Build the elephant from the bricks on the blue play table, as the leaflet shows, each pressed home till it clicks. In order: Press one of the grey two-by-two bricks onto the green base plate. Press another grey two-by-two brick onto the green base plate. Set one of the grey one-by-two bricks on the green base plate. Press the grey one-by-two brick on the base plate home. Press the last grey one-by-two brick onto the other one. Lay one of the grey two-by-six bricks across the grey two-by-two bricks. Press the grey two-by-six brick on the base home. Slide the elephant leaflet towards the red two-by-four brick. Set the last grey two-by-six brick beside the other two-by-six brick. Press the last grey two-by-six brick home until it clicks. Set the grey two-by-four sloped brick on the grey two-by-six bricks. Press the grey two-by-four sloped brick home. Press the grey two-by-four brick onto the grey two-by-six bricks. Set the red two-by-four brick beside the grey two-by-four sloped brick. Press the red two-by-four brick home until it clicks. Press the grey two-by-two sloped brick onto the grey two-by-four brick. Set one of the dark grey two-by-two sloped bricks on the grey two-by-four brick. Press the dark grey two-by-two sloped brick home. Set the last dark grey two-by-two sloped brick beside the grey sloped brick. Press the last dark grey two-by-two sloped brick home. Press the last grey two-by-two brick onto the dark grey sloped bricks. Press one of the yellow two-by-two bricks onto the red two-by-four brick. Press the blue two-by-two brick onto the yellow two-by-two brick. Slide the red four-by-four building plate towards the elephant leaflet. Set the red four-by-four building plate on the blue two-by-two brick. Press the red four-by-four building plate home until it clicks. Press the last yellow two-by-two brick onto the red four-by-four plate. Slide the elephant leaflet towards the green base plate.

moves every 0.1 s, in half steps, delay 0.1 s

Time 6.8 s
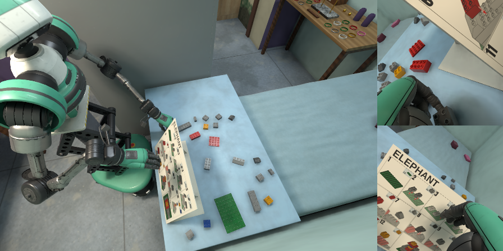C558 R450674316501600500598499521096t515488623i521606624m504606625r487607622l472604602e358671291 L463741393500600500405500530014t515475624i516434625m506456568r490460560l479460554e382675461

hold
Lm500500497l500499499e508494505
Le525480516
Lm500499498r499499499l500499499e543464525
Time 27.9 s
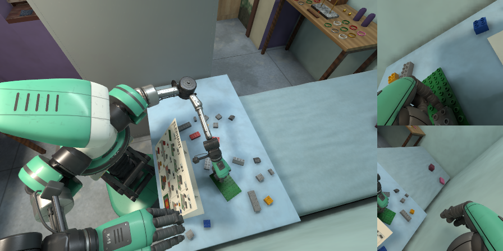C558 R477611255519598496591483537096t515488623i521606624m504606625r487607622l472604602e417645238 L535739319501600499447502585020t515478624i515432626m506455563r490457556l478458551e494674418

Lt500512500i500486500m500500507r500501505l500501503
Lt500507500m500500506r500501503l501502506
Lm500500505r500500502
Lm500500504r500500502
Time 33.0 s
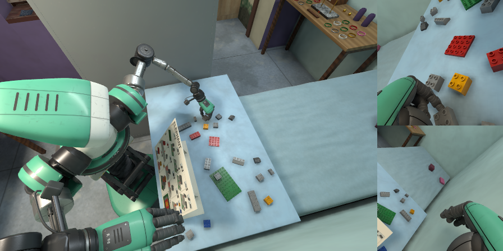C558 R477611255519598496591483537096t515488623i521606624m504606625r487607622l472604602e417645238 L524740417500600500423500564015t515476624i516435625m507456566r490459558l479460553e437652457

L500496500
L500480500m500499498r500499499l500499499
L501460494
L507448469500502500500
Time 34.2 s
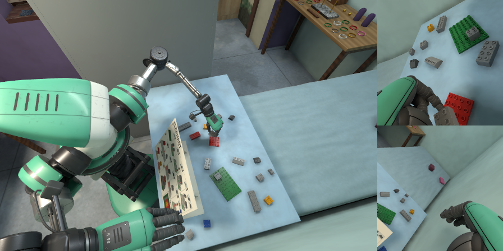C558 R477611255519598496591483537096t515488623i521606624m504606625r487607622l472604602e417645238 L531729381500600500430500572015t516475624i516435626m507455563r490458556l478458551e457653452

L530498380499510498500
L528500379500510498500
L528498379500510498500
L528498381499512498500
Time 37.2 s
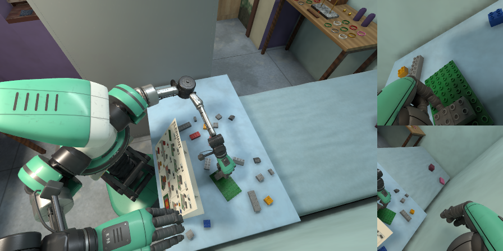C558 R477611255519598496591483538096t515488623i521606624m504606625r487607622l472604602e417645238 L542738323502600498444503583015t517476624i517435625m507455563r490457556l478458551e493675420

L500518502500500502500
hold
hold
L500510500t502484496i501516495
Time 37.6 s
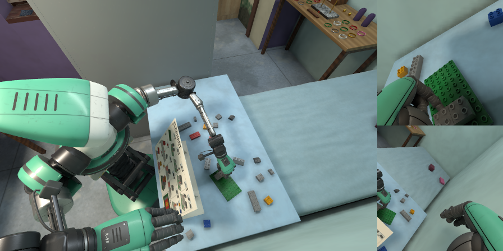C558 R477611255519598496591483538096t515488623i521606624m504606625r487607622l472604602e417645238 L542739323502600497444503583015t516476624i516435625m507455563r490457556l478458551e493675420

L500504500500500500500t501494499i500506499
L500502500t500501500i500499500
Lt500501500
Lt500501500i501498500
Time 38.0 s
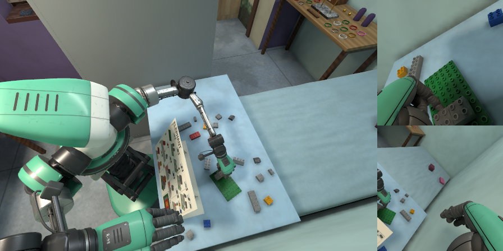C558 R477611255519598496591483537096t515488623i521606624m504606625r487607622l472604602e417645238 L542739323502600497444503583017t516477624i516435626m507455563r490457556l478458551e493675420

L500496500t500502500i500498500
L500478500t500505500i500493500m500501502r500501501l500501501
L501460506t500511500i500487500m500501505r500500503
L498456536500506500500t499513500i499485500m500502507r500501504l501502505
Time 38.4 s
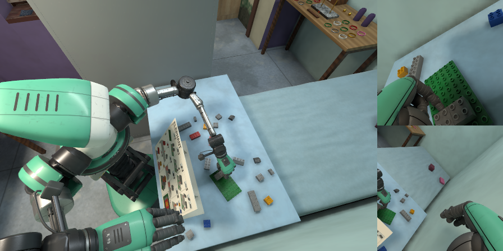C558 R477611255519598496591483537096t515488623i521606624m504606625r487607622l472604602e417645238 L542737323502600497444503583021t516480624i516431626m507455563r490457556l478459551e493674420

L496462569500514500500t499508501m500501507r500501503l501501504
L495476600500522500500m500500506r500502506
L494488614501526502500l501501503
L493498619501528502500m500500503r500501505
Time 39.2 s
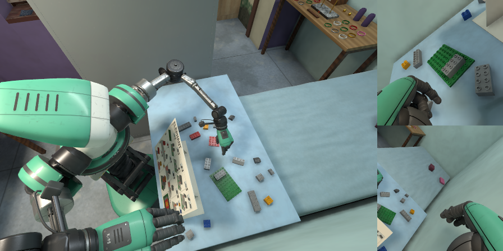C558 R477611255519598496591483537096t515488623i521606624m504606625r487607622l472604602e417645238 L541730357501600498467502594039t515491625i515416626m507457574r490460565l479462558e477663441

L495500620502528500500
L493502618502528500500
L494502614502526500500
L493504601502524500500
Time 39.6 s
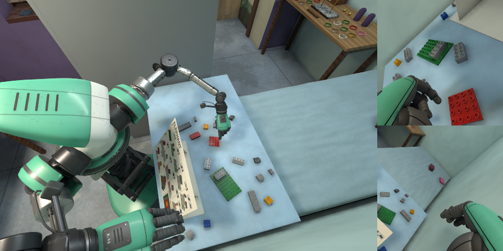C558 R477611255519598496591483537096t515488623i521606624m504606625r487607622l472604602e417645238 L540730381501600499486501599039t515491625i515416626m507457574r490460566l479461559e470659446

L495506585502520500500
L497514559501514502500
L498518534
L499514514502504500500
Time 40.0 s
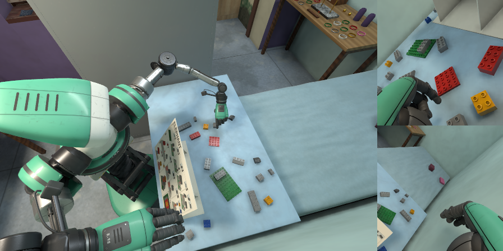C558 R477611255519598496591483537096t515488623i521606624m504606625r487607622l472604602e417645238 L539731401501600499502501600039t515491625i515416626m507457574r490460566l479461559e468658447

hold
hold
L500498500
L500502500i500502500
L497514495t500494500i500508500
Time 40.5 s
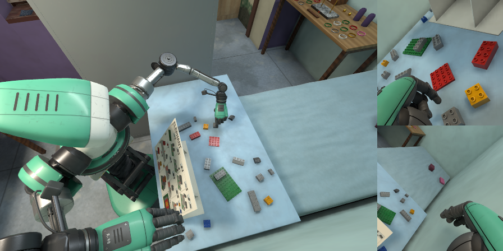C558 R477611255519598496591483537096t515488623i521606624m504606625r487607622l472604602e417645238 L539733404500600500504500600039t515491625i515416626m507457574r490460566l479461559e468658447

L496526491t500491500i500511500
L496530491t500491500i500512500
L499528498t500491500i500513500
L500518500t500490500i500506500
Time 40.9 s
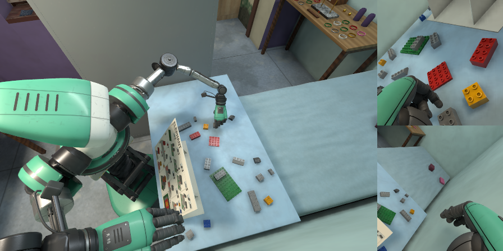C558 R477611255519598496591483537096t515488623i521606624m504606625r487607622l472604602e417645238 L539736403500600500504500600029t515485625i515425626m507457574r490460566l479461559e469659446

L500510500t500489500i500506500
Lt500497499i500505499
Lt501491497i502515496m500500498r500500498l500499498
Lt502483494i504523492m500500497r500500497l501500497
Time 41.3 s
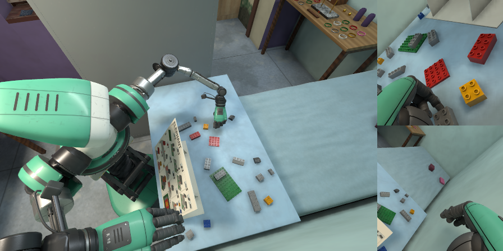C558 R477611255519598496591483538096t515488623i521606624m504606625r487607622l472604602e417645238 L539740403500600500504500600016t515476625i515433626m507457574r490460566l479461559e470659446

Lt502479494i504523492m500500497l501499497
Lt502476493i503523492m500500497r500500497l501499497
Lm500500497r500500497
Li503522492m500500497l500500498
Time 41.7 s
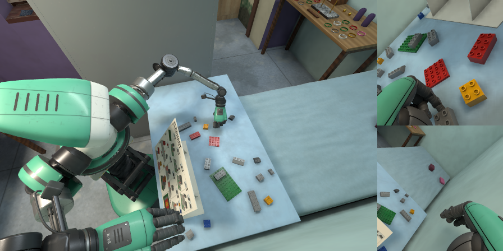C558 R477611255519598496591483537096t515488623i521606624m504606625r487607622l472604602e417645238 L539740403500600500504500600015t515477624i516437625m507457571r490460563l479460556e470660446

Lm500500497r500500497l500500498
hold
Lm500500497r500499497l500499498
hold
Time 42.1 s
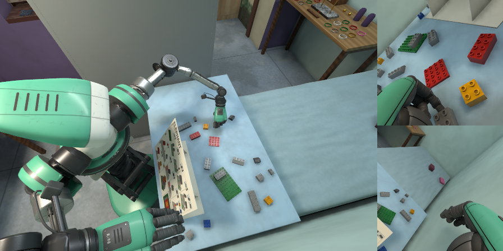C558 R477611255519598496591483537096t515488623i521606624m504606625r487607622l472604602e417645238 L539740403500600500504500600015t515477624i516436626m507457567r490460560l479460553e470660446

Lm500500497r500499498l500499498
L500496502
L500478500
L499458494m500499499r500499499l500499499
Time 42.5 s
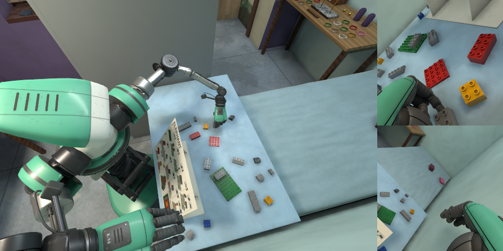C558 R477611255519598496591483537096t515488623i521606624m504606625r487607622l472604602e417645238 L539740403500600500504500600015t515477624i516436626m507457564r490459557l478459551e470659446

L502444464500494500500
L505446427500486500500
L510456396500480500500
L511468381498476500500
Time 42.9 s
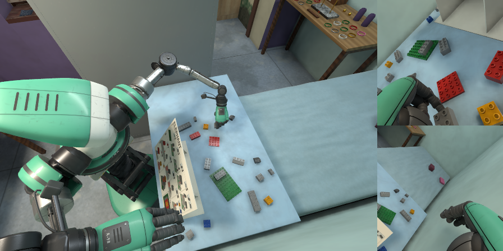C558 R477611255519598496591483537096t515488623i521606624m504606625r487607622l472604602e417645238 L539729393500600500498500600016t515477624i516436626m507456563r490458556l478458550e469658447

L511476375498476500500
L509480375498476500500
L509484373500476500500
L509488373500474500500
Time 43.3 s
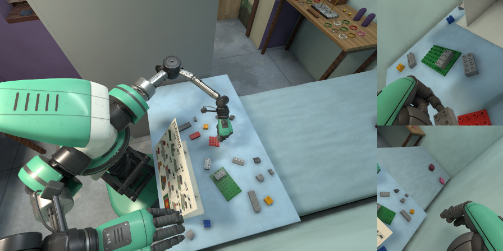C558 R477611255519598496591483537096t515488623i521606624m504606625r487607622l472604602e417645238 L541725368500600500481500598016t515477624i516436626m507456563r490458556l478458550e474661443

L509494373498474500500e552524455
L509502373499474498500
L511508373499476498500
L509516375500476500500
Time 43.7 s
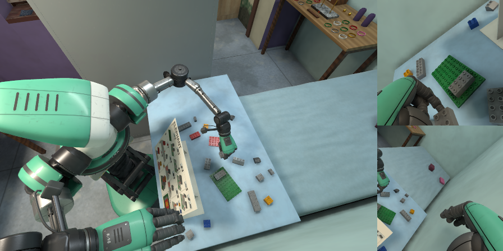C558 R477611255519598496591483537096t515488623i521606624m504606625r487607622l472604602e417645238 L542724341500600500464501593015t515477624i516436626m507456563r490458556l478458550e484666433

L511518375500474500500
L508520379500474498500
L507524393499478498500t503477493m500499499r499499499
L506528413499482498500e527520426
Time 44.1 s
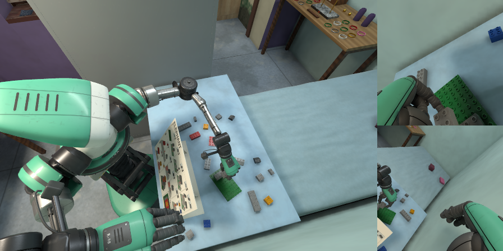C558 R477611255519598496591483537096t515488623i521606624m504606625r487607622l472604602e417645238 L543728316501600499449501586016t515477624i516436626m507456563r490458556l478458550e495673416

L505534444500488500500e516514448
L504534472
L501524494
L500510500
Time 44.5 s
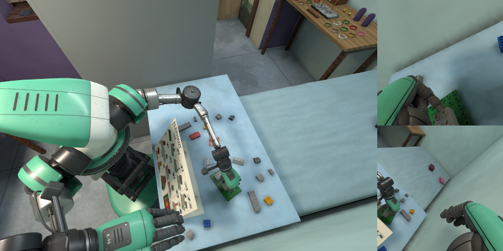C558 R477611255519598496591483537096t515488623i521606624m504606625r487607622l472604602e417645238 L544734305500600499443501582016t516477624i516436626m507455562r490457556l478458550e499676404

hold
hold
L498508501
L498516501498502500500
L500516502
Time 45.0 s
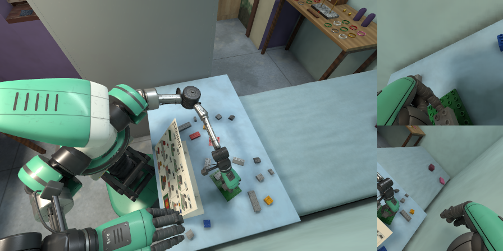C558 R477611255519598496591483537096t515488623i521606624m504606625r487607622l472604602e417645238 L544735305501600499443501582016t516477624i516436626m507455562r490457556l478458550e499677404

L500508502
L500504500
L500504500
L500504500
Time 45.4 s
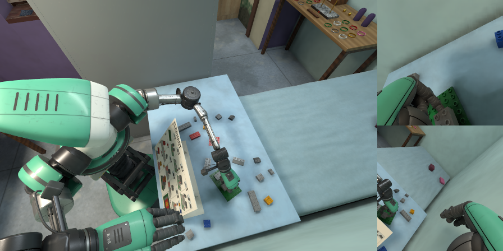C558 R477611255519598496591483537096t515488623i521606624m504606625r487607622l472604602e417645238 L544737305501600498444502583016t516477624i516436626m507455562r490457556l478458550e498678404

L500504500
hold
hold
L500510500
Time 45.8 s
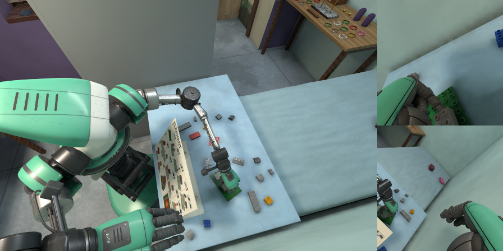C558 R477611255519598496591483538096t515488623i521606624m504606625r487607622l472604602e417645238 L544738305501600498444502583016t516477624i516436626m507455562r490457556l478458550e498678404

L500516500
L500518500
L500520500
hold
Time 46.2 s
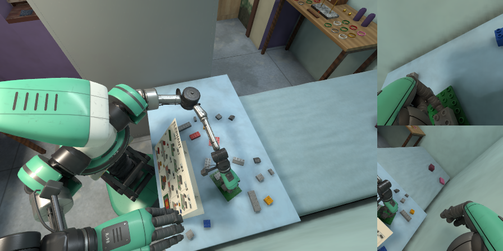C558 R477611255519598496591483538096t515488623i521606624m504606625r487607622l472604602e417645238 L544739305501600498444502583016t516477624i516437625m507455562r490457556l478458550e498679403

L500516502
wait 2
L500510502t501488498i501511497
L500504500500500500500t500500501i500501500
L500502500t500501500i500499500
Lt500501500i500498500
L500500502t500501499i500498500
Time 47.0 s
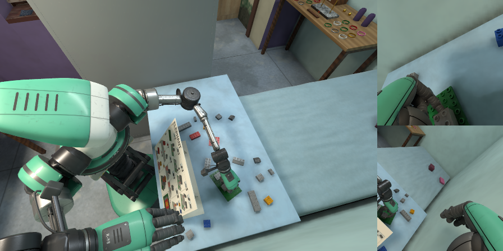C558 R477611255519598496591483537096t515488623i521606624m504606625r487607622l472604602e417645238 L544739305501600498444503583019t515480625i516436626m507455562r490457556l478458550e498679403

L500496502t500502500i500497500
L500478502t500508500i500489500m500501504r500501504l500502503
L500458510t500512500i500484500m500502507l500501503
L500450545i500485500m499501508r500502507l501502506
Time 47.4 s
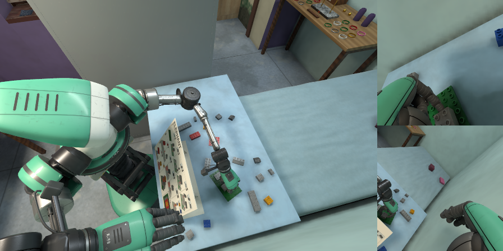C558 R477611255519598496591483537096t515488623i521606624m504606625r487607622l472604602e417645238 L544738305501600498444502583024t515482624i516431626m507455563r490457556l478458551e498678404

L499456584500498500500t500505500m499501507r500500504l501501503
L498466613t500501500m499500505r500499503l501502504
L498476625501498502500t500499500r500500502l501501503
L499482629501498502500m500500502r500500502
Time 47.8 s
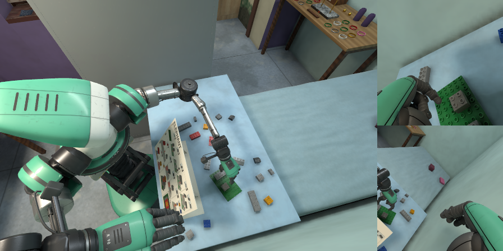C558 R477611255519598496591483538096t515488623i521606624m504606625r487607622l472604602e417645238 L544729320502600498443503582040t515492624i516417626m506457572r490458563l478460556e494673417

L497484629501498502500l500500502
L497484629r500501501
L497486629502498500500
L499492629502496500500r500501501
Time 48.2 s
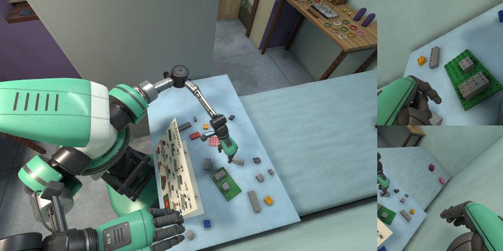C558 R477611255519598497591483537096t515488623i521606624m504606625r487607622l472604602e417645238 L545725346501600498442502581039t515491624i516417626m506457574r490459565l478461559e483666435

L499498629
L499504629500498502500
L497508629500498502500e440478535
L499512629501498502500
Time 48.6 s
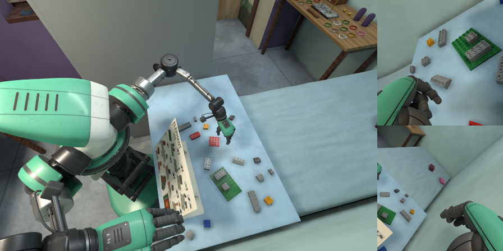C558 R477611255519598496591483537096t515488623i521606624m504606625r487607622l472604602e417645238 L545724369501600499440502580039t515491624i516417626m506457574r490459566l478461559e469658446

L499514627502498500500
L497518629502498500500
L498516625502498500500
L498516613
